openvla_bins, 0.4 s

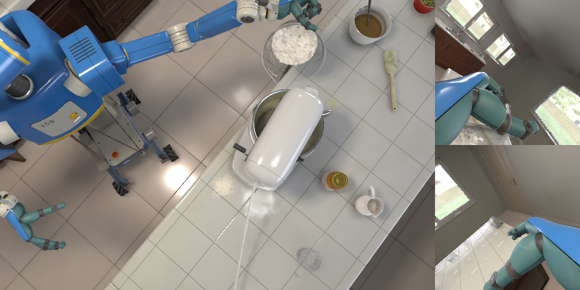R -455 234 878, 92 3 40, -5 100 5, 96, tips 15 -12 123, 21 106 124, 4 106 125. L 306 -365 878, 74 66 -15, -67 74 -8, 23, tips 36 2 122, 16 -35 63, 3 -37 64. Base. Camera 1229, 0 -16 -99

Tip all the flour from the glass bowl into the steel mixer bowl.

128 128 128 128 128 128 255 128 128 128 128 128 128 128 128 128 128 148 115 168 133 89 59 128 128 128 128 128 128 128 128 128 128 128 128
